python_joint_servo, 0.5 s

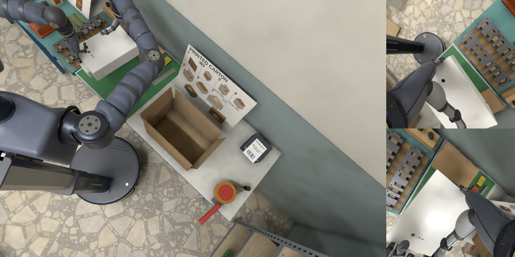R joints 85 22 -80 66 92 -99 80, 574 -89 1080, -60 41 -68, 55 -41 -73, 96, tips 15 -36 106, 20 145 95, 1 149 105, -19 143 100, -31 125 83. L joints 99 25 -101 105 -91 76 45, 521 27 1074, 59 -40 -70, 56 -42 71, 96, tips 15 36 106, 26 -140 101, 5 -146 108, -15 -140 102, -17 -33 73. Torso joints 786. Base. Camera -58 -488 1969, 30 -6 -95, 20 -97 13
right.servo_j([1.489, 0.392, -1.397, 1.153, 1.607, -1.724, 1.391])
right.gripper.move(0.096)
right.move_thumb(0.015, -0.036, 0.106)
right.move_index(0.020, 0.145, 0.095)
right.move_middle(0.001, 0.149, 0.105)
right.move_ring(-0.019, 0.143, 0.100)
right.move_little(-0.031, 0.125, 0.083)
left.servo_j([1.733, 0.434, -1.762, 1.836, -1.585, 1.325, 0.789])
left.gripper.move(0.096)
left.move_thumb(0.015, 0.036, 0.106)
left.move_index(0.026, -0.140, 0.101)
left.move_middle(0.005, -0.146, 0.108)
left.move_ring(-0.015, -0.140, 0.102)
left.move_little(-0.017, -0.033, 0.073)
torso.move(0.786)
base.move(0.000, 0.000, 0.000)

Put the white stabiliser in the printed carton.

right.servo_j([1.642, 0.388, -1.348, 1.176, 1.766, -1.846, 1.516])
right.move_thumb(0.016, -0.036, 0.106)
right.move_index(0.026, 0.136, 0.105)
right.move_middle(0.003, 0.130, 0.120)
right.move_ring(-0.016, 0.125, 0.115)
right.move_little(-0.031, 0.125, 0.084)
left.servo_j([1.868, 0.429, -1.616, 1.750, -1.431, 1.421, 0.654])
left.move_index(0.025, -0.124, 0.114)
left.move_middle(0.000, -0.130, 0.119)
left.move_ring(-0.020, -0.124, 0.114)
torso.move(0.784)
